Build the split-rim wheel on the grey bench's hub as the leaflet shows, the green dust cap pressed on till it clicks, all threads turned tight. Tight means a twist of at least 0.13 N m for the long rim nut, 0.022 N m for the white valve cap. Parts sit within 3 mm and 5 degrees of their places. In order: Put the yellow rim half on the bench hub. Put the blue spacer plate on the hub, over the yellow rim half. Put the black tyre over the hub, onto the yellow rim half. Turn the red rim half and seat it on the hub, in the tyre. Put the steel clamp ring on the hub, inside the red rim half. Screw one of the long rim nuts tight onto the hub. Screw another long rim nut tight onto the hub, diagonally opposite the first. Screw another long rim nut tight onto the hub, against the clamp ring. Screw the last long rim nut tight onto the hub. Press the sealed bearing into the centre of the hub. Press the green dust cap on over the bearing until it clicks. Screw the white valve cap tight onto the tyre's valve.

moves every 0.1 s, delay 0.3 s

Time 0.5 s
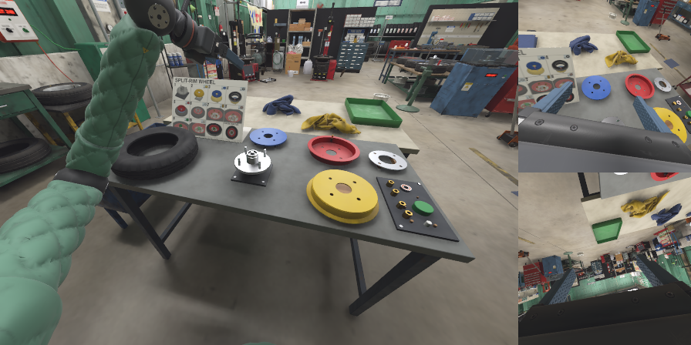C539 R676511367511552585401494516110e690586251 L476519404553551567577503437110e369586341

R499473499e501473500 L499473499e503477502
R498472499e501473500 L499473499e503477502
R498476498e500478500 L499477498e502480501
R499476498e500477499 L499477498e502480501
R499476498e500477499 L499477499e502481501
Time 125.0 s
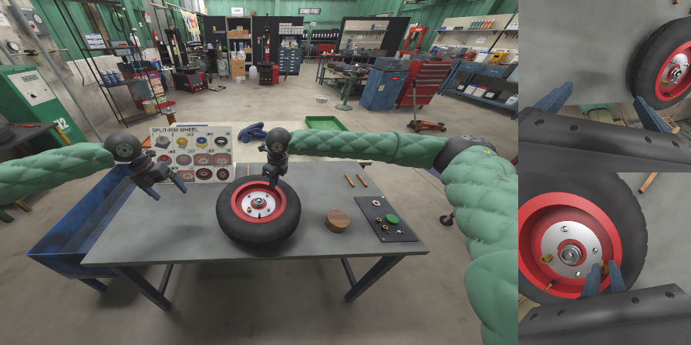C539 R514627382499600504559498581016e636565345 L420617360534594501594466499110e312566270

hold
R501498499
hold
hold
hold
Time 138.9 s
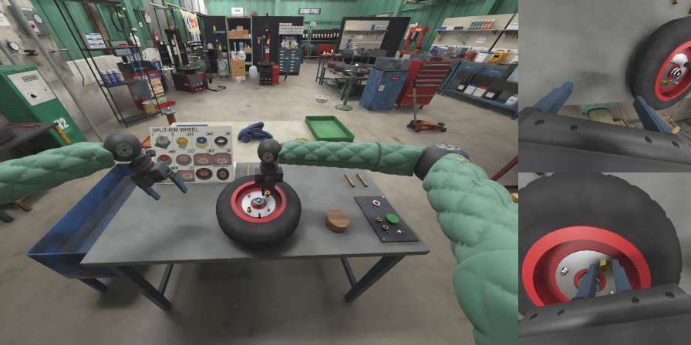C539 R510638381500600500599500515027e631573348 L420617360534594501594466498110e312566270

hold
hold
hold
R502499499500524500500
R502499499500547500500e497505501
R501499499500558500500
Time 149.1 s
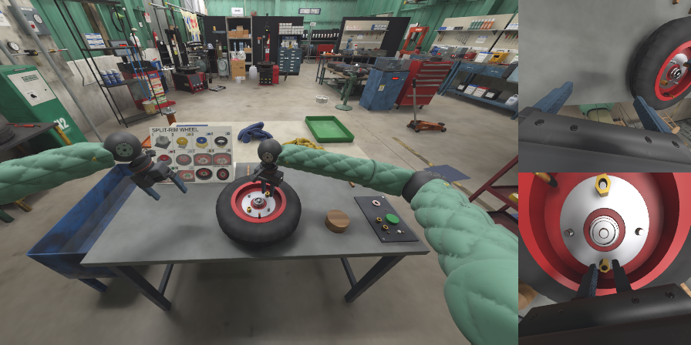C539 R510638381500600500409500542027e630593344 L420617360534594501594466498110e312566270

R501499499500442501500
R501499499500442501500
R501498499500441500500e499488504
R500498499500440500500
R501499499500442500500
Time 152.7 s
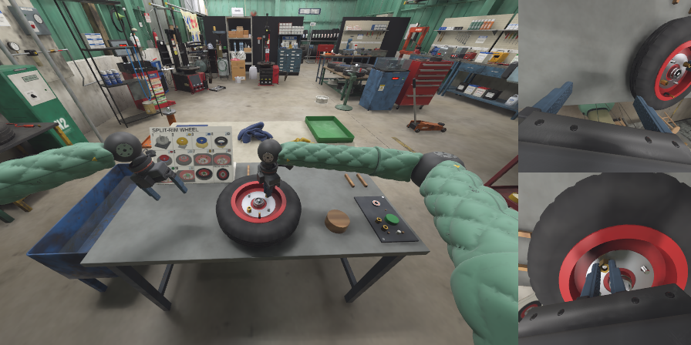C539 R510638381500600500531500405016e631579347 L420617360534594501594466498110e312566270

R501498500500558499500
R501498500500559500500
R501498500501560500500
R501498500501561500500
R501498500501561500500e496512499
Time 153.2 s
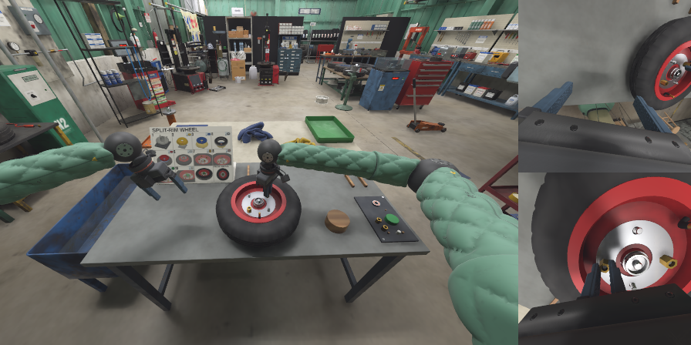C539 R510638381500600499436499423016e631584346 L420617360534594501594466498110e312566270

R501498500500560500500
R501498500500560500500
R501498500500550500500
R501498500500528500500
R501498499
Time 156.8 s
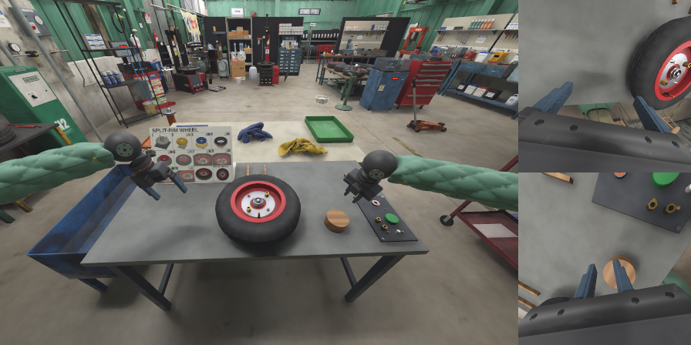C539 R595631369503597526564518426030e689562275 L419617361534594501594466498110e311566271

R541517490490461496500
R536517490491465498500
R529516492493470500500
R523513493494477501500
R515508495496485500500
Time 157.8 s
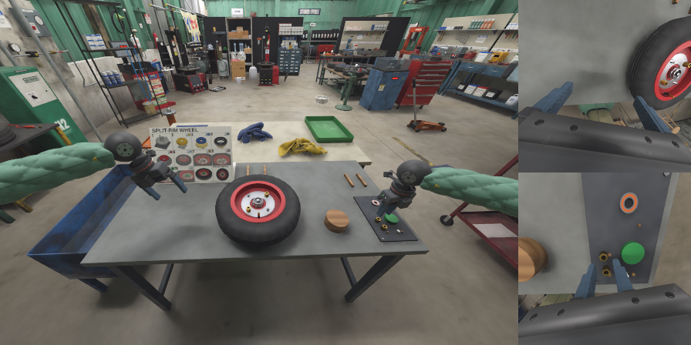C539 R628646361499600500597501523030e694560257 L419617361534594501594466498110e311567271

hold
R498498499
hold
R498498499
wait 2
R499504499
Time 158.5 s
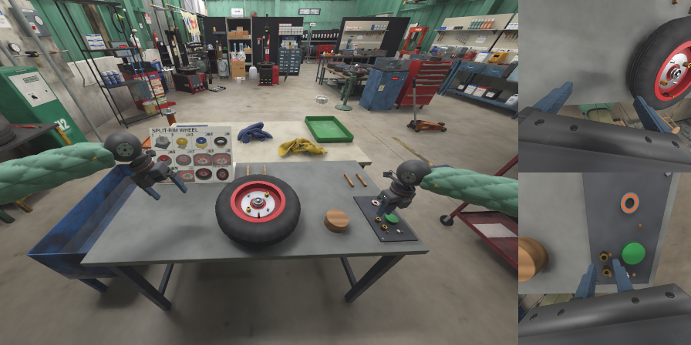C539 R628646361499600500597501523030e694560257 L419617361534594501594466498110e311567271

R499509500
R499514500
R499516500
R499516499500499499500e499501511
R499514499
R500509500
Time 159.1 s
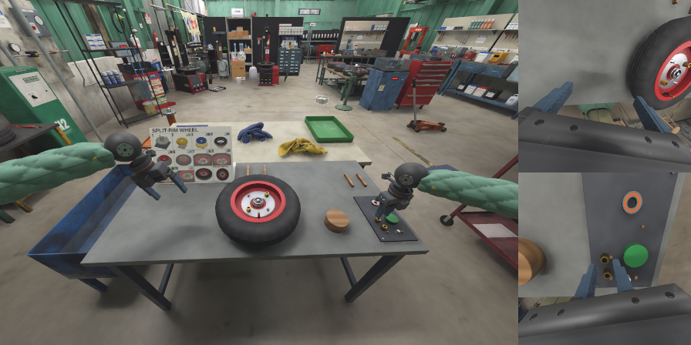C539 R627649361499600500597501523030e693561258 L419617361534594501594466498110e311567271

R500508498500500500470
R500503499
R499500499501501500500
hold
hold
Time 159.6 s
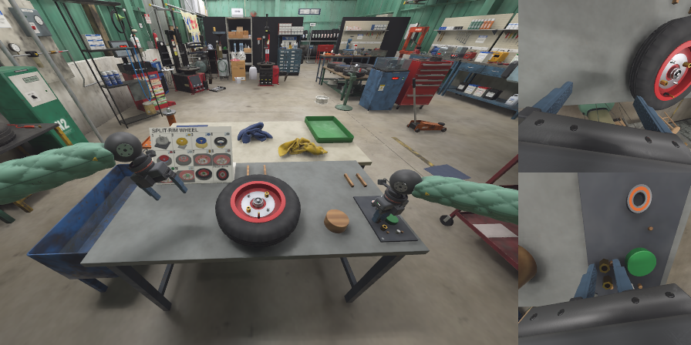C539 R627657361500600500597500524030e693561261 L419617361534594501594466498110e311567271

hold
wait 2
R499491500
R496482500
R490472501502498499500
R482467502504496498500
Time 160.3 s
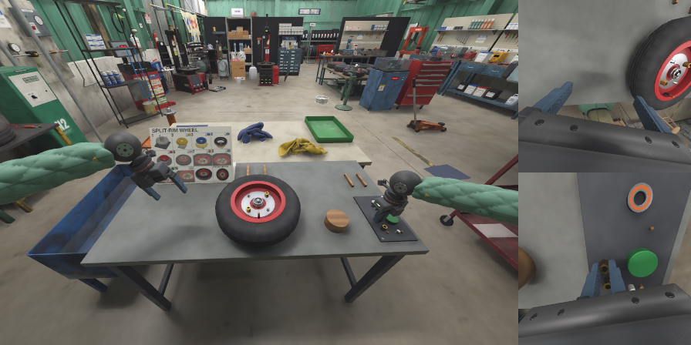C539 R627657361500600500597500523016e693561260 L419617361534594501594466498110e311567271

R470463505506494497500
R460465507508493497500
R453469508509492497500
R449473509510491497500
R447476510509490497500
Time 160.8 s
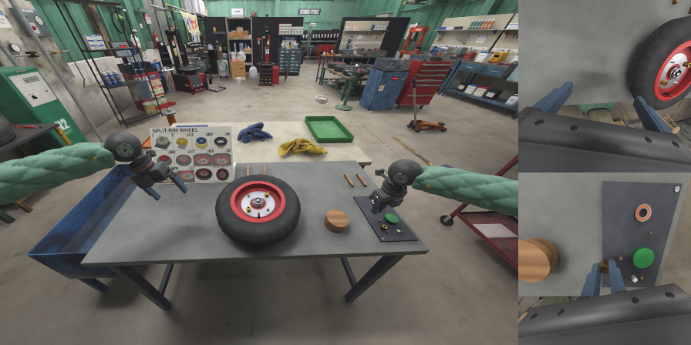C539 R618643363503600507596495529016e693560261 L419617361534594501594466498110e311567271

R446478509508490498500e487501543
R444479509508490499500
R444481509507490499500
R444484508506490500500
R444486508505490500500
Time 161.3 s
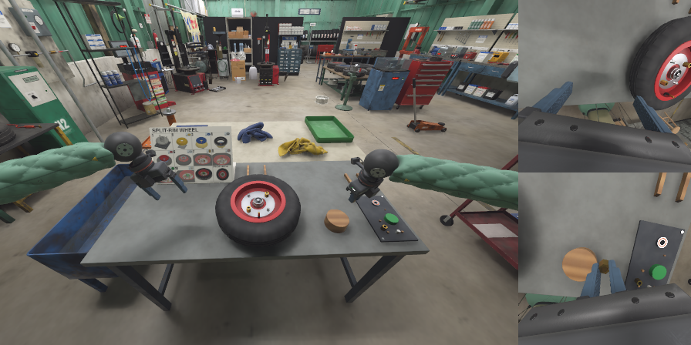C539 R592630368505597523589485543016e689561276 L419617361534594501594466498110e311566271

R443488508503490500500
R442490508502489500500
R441493508501489501500e464503554
R441494507501489501500e462502552
R442495507499490501500e459503551
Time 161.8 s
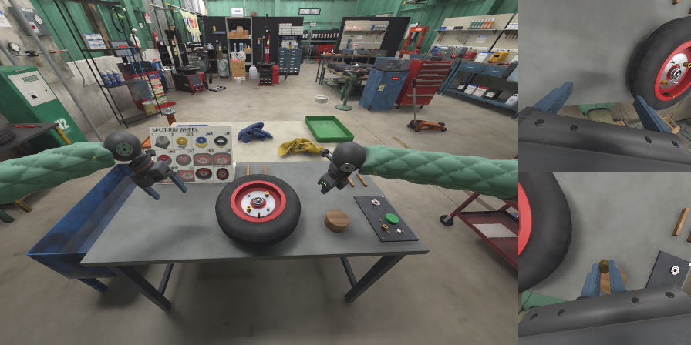C539 R563623373501595532580480556016e679562300 L420617361534594501594466498110e311566271

R442496506498490500500e455503551
R443498506495489499500
R443499505493489498500
R443500505490490498500
R445502504489490498500
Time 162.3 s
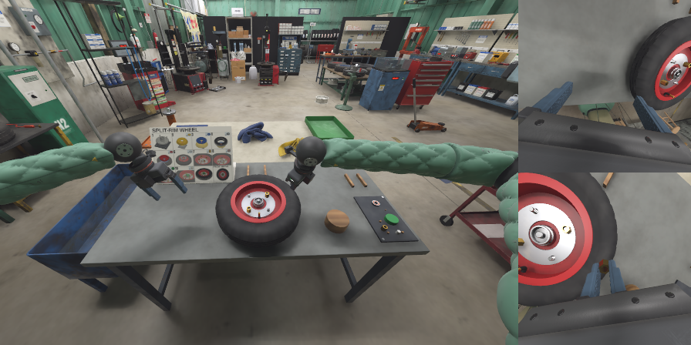C539 R533621377495595530568482570016e660564325 L420617360534594501594466498110e311566271

R448505503489490497500
R453508503491491497500
R458511502492492497500
R465514502493493497500
R472513502494495498500
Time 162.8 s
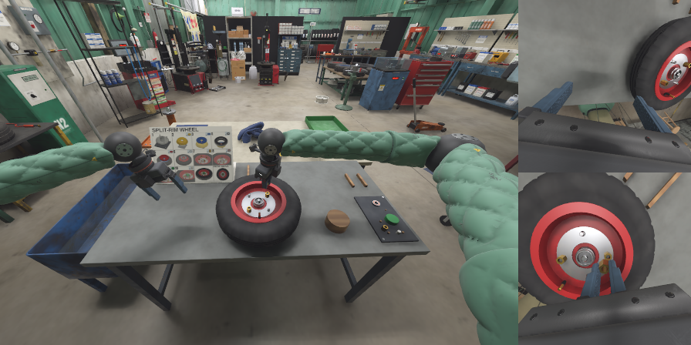C539 R505623379496599511553493584016e634565347 L420617360534594501594466498110e312566270

R481509501496497499500
R491504500498498500500
hold
hold
hold
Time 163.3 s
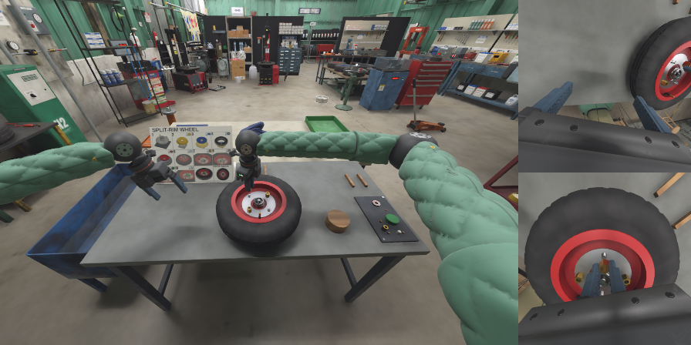C539 R490630380500600500545500589016e615569357 L420617360534594501594466499110e312566270

hold
hold
R502499500
R503499499
hold
hold
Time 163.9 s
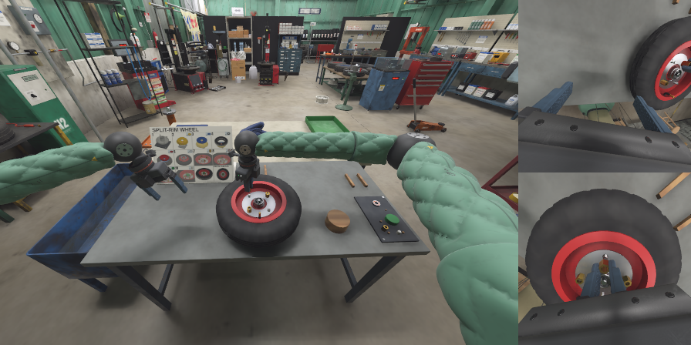C539 R490630381500600500545500590016e614569357 L420617360534594501594466498110e312566270

hold
R501503499
R501507499
R502511499
R502512499
R501511499e496505501
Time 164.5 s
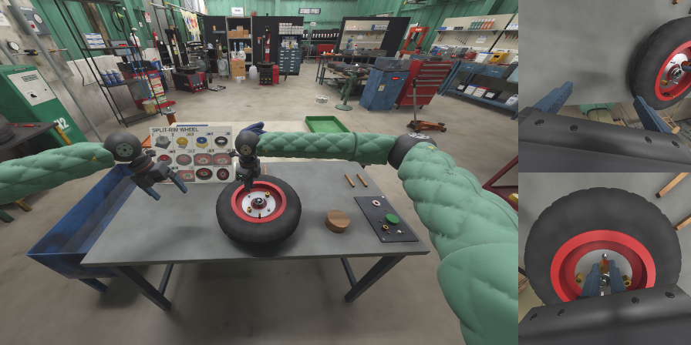C539 R490630381500600500545500590016e614569357 L420617360534594501594466498110e312566270

R500508499
R501506499
R501505499
R501502499
hold
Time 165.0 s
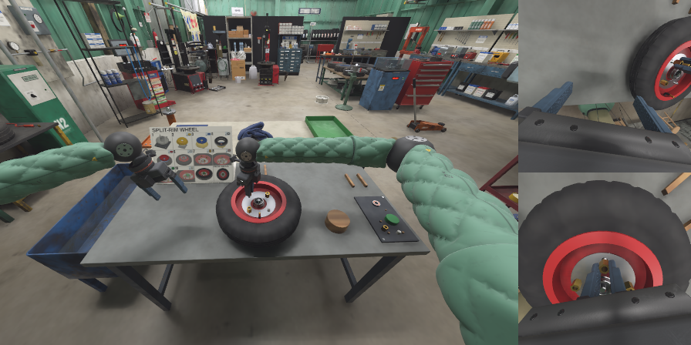C539 R490637380499600500545500590016e614571357 L420617360534594501594466498110e312566270

hold
R502501499500523499500
R502501499500546499500
R502501499500558500500
R502501499500559500500
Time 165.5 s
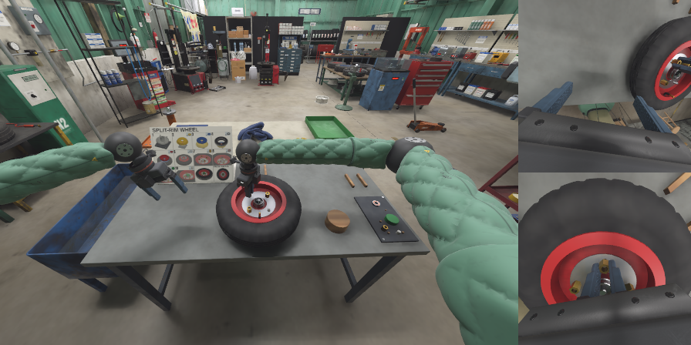C539 R490638381499600500546500589016e614572357 L420617360534594501594466498110e312566271

R502501499500560500500
R502501500500560500500
R502501500500559500500
R502501500500560500500
R502501500500560500500
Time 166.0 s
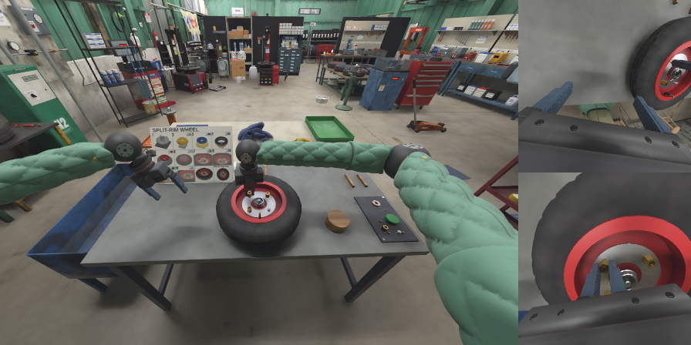C539 R490638380500600500600500508016e615577356 L420617360534594501594466498110e312566271

R503501500500560500500
R503501499500560500500
R503500499500559500500e495512499
R503500499500560500500
R503500499500560500500
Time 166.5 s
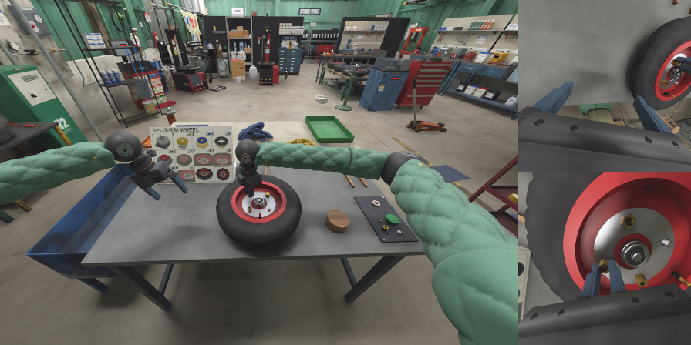C539 R490638381500600500557500418016e614583355 L420617360534594501594466498110e313566271

R503500499500560500500
R503500499500561500500
R503500498500560500500
R503500498500560500500
R503500498500559500500
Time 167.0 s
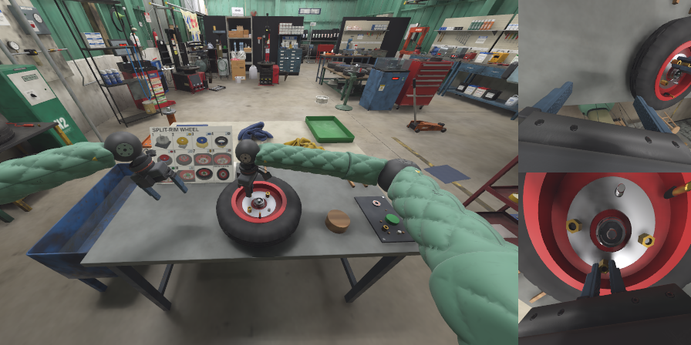C539 R490638381500600500458500409016e614589353 L421617360534594501594466498110e313566270

R503500498500559500500
R503500498499561500500
R502500498499559500500
R502500498500559500500
R502500498500559500500
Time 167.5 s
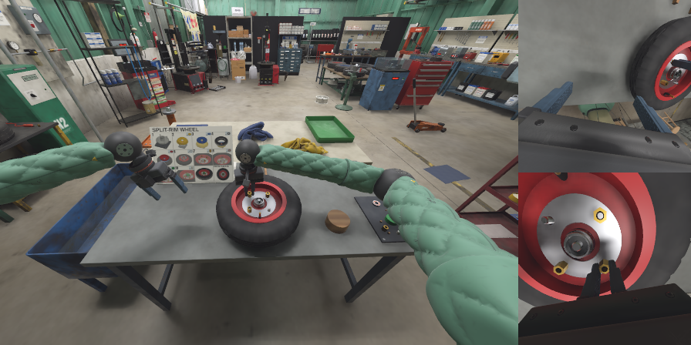C539 R490638381500600501400500492016e613598351 L421617360534594501594466498110e313566270

R502500498499560500500
R502500498500560500500
R502500498500559500511
R502500498500544500500
R501500498500520500500
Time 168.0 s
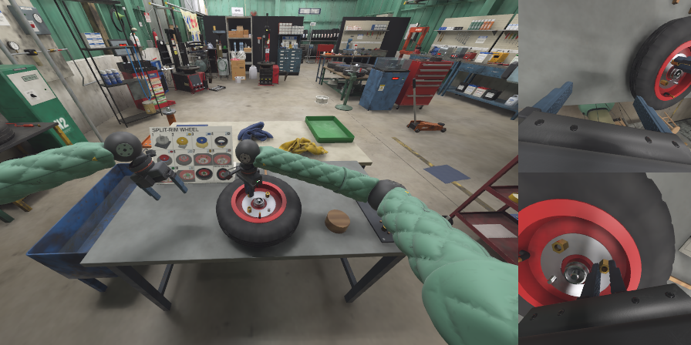C539 R490638381500600500442500581016e610607348 L420617360534594501594466498110e312566270

R501498499500505501500
R500498499500500501500
R501499499500483500500
R501499499500461500500
R501498500500446500500
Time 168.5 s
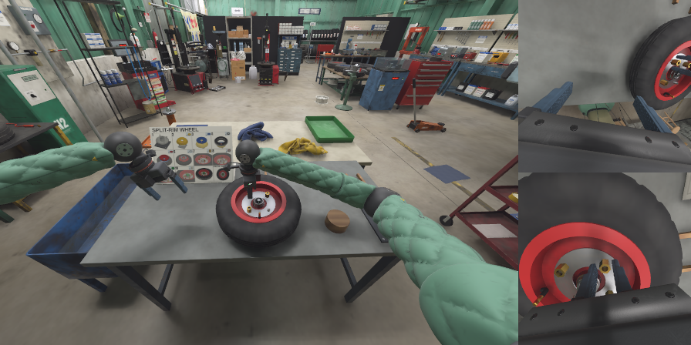C539 R490638380500600500488500599027e608614346 L420617360534594501594466498110e312566270

R501498500500441500500
R501498499500440500500
R501499499500441500500
R501498499500441500500
R501498499500442500500
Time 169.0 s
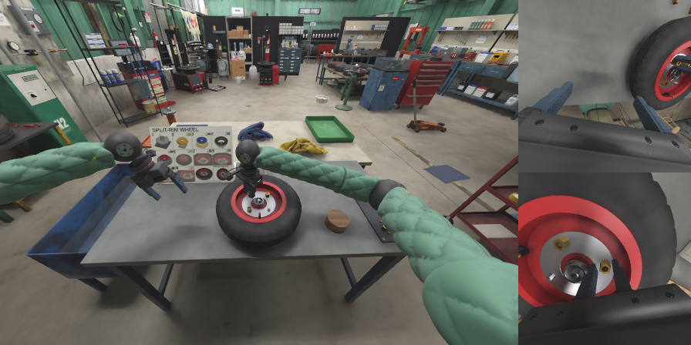C539 R490638381500600500423500564027e610607348 L420617360534594501594466498110e312566270

R501498499500441500500
R501499499500442500500
R501498499500441500500
R501498499500441501500
R500498499500442501500
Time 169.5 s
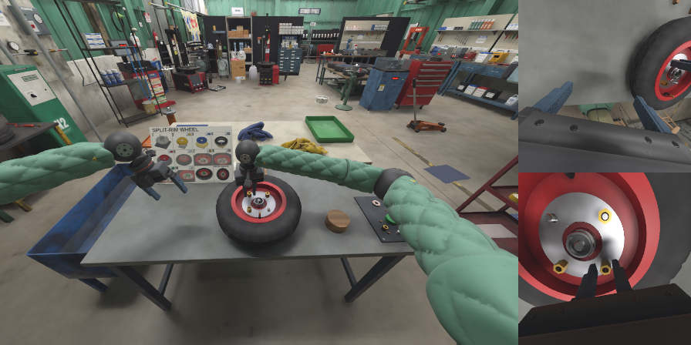C539 R490638380500600500406500465027e612598351 L420617360534594501594466498110e312566270

R501499499500442500500
R501498499500442500500
R501499499500441500500
R501498499500442500500
R501499499500441500500
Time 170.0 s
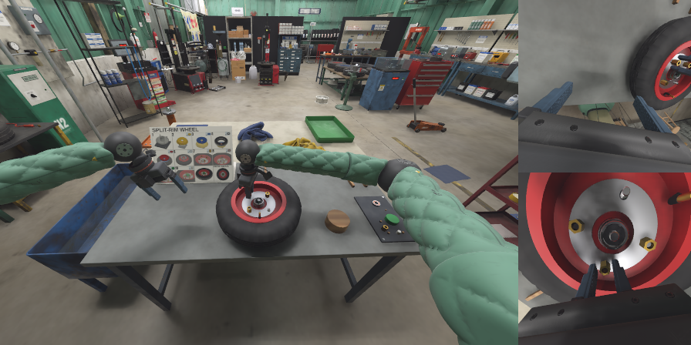C539 R490638380500600500483500401027e613590353 L420617360534594501594466498110e312566270

R501498499500442500500
R501499499500441500500
R501498499500441500500
R501498499500442500500
R501498499500442500500
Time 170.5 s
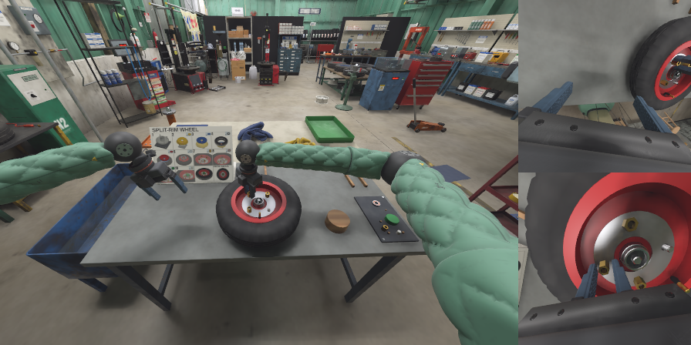C539 R490638380500600500576500435027e614583355 L420617360534594501594466498110e312566270

R501499499500442500500e496488504
R501499500500441500500
R501498499500454500473
R501498499500476500500
hold
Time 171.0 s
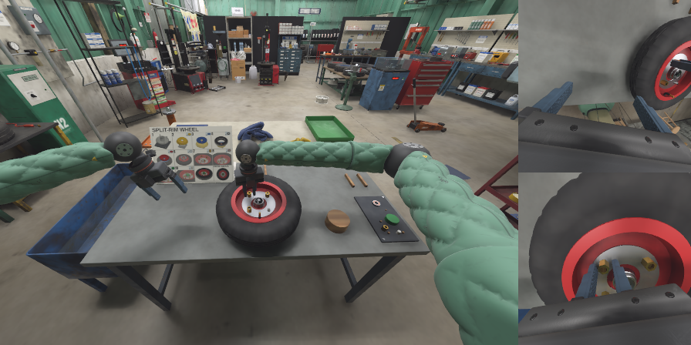C539 R490638380500600500595500532027e614576356 L420617360534594501594466498110e312566270

hold
hold
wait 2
R502499500500523500500
R502499500500547500500
R502499500500559500500
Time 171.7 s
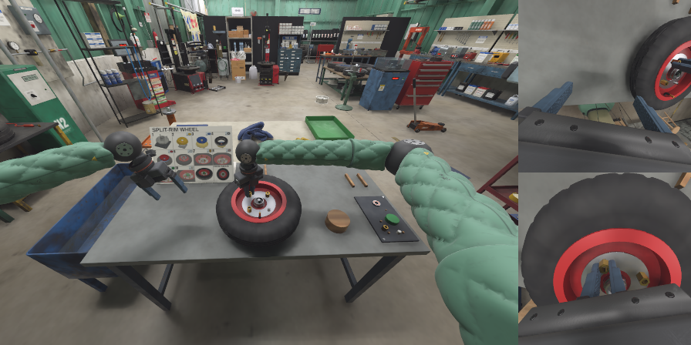C539 R490638380500600500580500560016e614574356 L420617360534594501594466498110e312566270

R502499500500560500500
R502499500500560500500
R502499500500560500500
R502499500500560500500
R503499500500560500500
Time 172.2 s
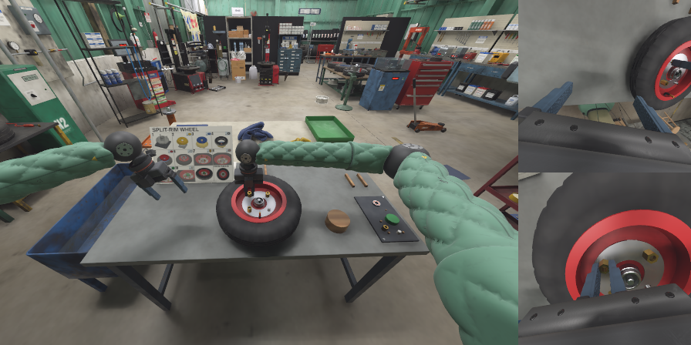C539 R490638380500600500600500494016e614578356 L420617360534594501594466498110e312566271

R503499500500561500500
R503499500500561499500
R503499499500560499500
R503499499500560499500
R503499499500560499500
